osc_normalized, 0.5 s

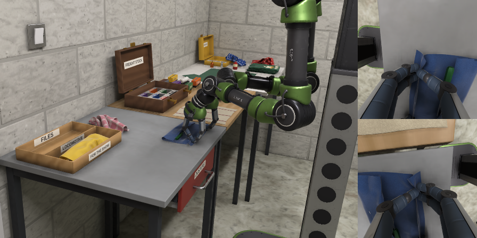R 400 -73 815, 0 0 -100, -100 1 0, 0, tips 0 -5 143, 12 6 144, -12 6 144. L 402 90 817, -1 -1 -100, 100 1 -1, 0, tips 0 7 146, 12 -4 147, -12 -4 147. Base. Camera -34 1423 1381, 33 -88 -33, -93 -37 5

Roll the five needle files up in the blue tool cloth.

[0.003, 0.004, 0.038, 0.002, -0.001, -0.020, 1.00, 0.000, 0.000, 0.000, 0.000, 0.000, 0.000, 0.000, 0.000, 0.000, 0.010, -0.006, 0.034, 0.000, -0.010, 0.035, 1.00, 0.000, -0.029, -0.015, 0.000, 0.019, -0.008, 0.000, 0.024, -0.008, 0.000, 0.000, 0.000]
